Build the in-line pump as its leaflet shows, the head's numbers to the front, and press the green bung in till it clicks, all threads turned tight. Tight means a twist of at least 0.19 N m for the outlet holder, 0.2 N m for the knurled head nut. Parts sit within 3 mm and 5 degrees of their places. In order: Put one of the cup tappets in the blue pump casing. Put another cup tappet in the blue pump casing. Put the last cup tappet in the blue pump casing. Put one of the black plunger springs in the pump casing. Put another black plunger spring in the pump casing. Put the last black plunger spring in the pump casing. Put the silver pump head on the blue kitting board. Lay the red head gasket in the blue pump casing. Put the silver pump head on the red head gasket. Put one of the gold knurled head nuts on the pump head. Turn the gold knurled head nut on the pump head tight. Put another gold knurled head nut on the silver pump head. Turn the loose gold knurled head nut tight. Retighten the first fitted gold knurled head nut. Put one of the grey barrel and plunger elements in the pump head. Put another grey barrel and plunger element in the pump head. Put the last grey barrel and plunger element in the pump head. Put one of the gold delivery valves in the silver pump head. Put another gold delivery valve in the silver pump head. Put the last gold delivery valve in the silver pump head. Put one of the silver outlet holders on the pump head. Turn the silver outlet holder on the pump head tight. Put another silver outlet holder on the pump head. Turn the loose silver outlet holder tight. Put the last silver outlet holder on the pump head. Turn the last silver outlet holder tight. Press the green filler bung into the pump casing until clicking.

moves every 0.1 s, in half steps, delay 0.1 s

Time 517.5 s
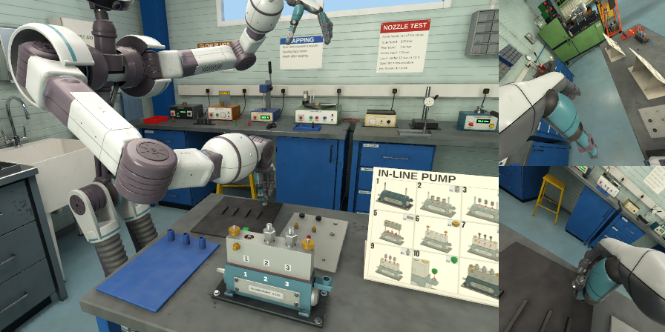C519 R510623527500600500537500593030t522532653i534582655m509582655e439554409 L553479548499600501401499511119t521514652i530370654m506370654e491486640

Ri500495500m500495500
Rt499504500i500495500m500495500
Rt499499500i500498500m500499500
Rt500506499i499498499m500498499
Rt501513496i499495498m500495497
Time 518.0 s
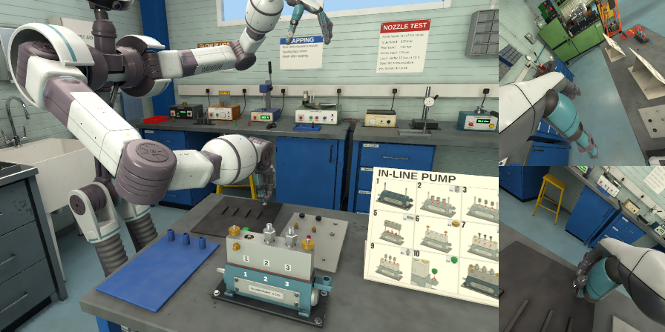C519 R510624527500600500537500593021t521535653i534576655m509577655e439555409 L553479548499600501401499511119t521514652i530370654m506370654e491486640

Rt502518495i499493498m500492497
Ri499492498m500492497
Ri499491498m499491497
Ri498491497
hold
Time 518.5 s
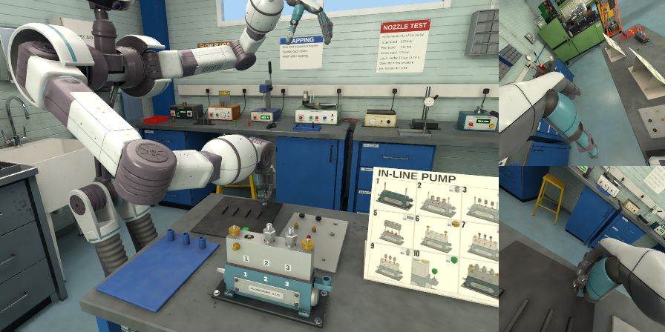C519 R510624527500600500537500593018t522538653i534576655m509576654e439555409 L553479548499600501401499511119t521514652i530370654m506370654e491486640

R501496498
R501484494
R498470486500498500500
R495460462500492500500e493468465
R490456435500488500500e481462448
